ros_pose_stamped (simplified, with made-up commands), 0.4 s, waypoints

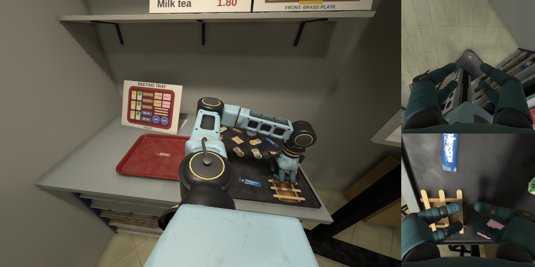R -219 -470 837, 1 0 -100, 1 -100 0, 17, tips 19 -17 109, 19 17 109, -19 17 109, -19 -17 109. L 264 289 1070, 0 0 -100, 71 -70 0, 40, tips 19 28 131, 19 -28 131, -19 -28 131, -19 28 131. Base. Head -83 37. Camera 60 -87 1318, 10 -79 -60, -99 -12 0
right_pose: {position: {x: -0.2185, y: -0.4697, z: 0.8366}, orientation: {x: 1.000, y: 0.004, z: 0.003, w: 0.002}}
right_gripper: {position: 0.0174}
right_thumb: {thumb_x: 0.0186, thumb_y: -0.0166, thumb_z: 0.1091}
right_index: {index_x: 0.0186, index_y: 0.0170, index_z: 0.1092}
right_middle: {middle_x: -0.0186, middle_y: 0.0170, middle_z: 0.1091}
right_ring: {ring_x: -0.0186, ring_y: -0.0168, ring_z: 0.1094}
left_pose: {position: {x: 0.2639, y: 0.2889, z: 1.0703}, orientation: {x: -0.922, y: -0.388, z: -0.002, w: 0.002}}
left_gripper: {position: 0.0396}
left_thumb: {thumb_x: 0.0186, thumb_y: 0.0278, thumb_z: 0.1313}
left_index: {index_x: 0.0186, index_y: -0.0280, index_z: 0.1309}
left_middle: {middle_x: -0.0186, middle_y: -0.0280, middle_z: 0.1309}
left_ring: {ring_x: -0.0186, ring_y: 0.0280, ring_z: 0.1309}
base: {forward: 0.0000, left: 0.0000, turn_left: 0.000}
head: {pan: -1.450, tilt: 0.643}

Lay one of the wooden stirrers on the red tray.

right_pose: {position: {x: -0.2417, y: -0.4498, z: 0.8241}, orientation: {x: 1.000, y: 0.004, z: -0.001, w: 0.000}}
right_gripper: {position: 0.0172}
right_thumb: {thumb_x: 0.0186, thumb_y: -0.0167, thumb_z: 0.1087}
right_index: {index_x: 0.0186, index_y: 0.0171, index_z: 0.1091}
right_middle: {middle_x: -0.0186, middle_y: 0.0169, middle_z: 0.1089}
right_ring: {ring_x: -0.0186, ring_y: -0.0165, ring_z: 0.1089}
left_pose: {position: {x: 0.2637, y: 0.2885, z: 1.0704}, orientation: {x: -0.922, y: -0.388, z: -0.002, w: 0.002}}
left_gripper: {position: 0.0398}
left_thumb: {thumb_x: 0.0186, thumb_y: 0.0280, thumb_z: 0.1313}
left_index: {index_x: 0.0186, index_y: -0.0283, index_z: 0.1315}
left_middle: {middle_x: -0.0186, middle_y: -0.0282, middle_z: 0.1315}
left_ring: {ring_x: -0.0186, ring_y: 0.0282, ring_z: 0.1315}
base: {forward: 0.0000, left: -0.0001, turn_left: 0.000}
